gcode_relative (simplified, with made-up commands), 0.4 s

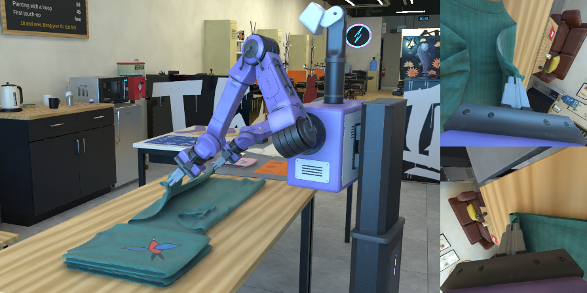R 686 -287 866, 71 13 -70, -69 -12 -72, 2. L 535 212 927, 70 13 -70, 69 13 71, 3. Base. Camera -487 1474 1346, 54 -82 -18, -84 -55 0

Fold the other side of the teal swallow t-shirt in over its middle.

T1 G91 G1 X-12.6 Y-0.6 Z-10.2 A0.9 B-5.7 C0.2 S3.2
T2 G91 G1 X-22.2 Y-3.2 Z-26.4 A0.9 B-5.0 C0.0 S3.4
